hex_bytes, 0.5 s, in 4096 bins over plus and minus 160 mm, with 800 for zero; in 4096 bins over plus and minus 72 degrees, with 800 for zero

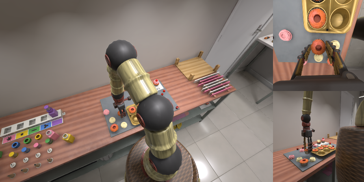R -122 955 481, 0 100 0, 46 0 -89, 57. Camera 1044, 0 80 59, 100 0 0

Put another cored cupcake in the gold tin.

BB5B377AC8067FC9E3915
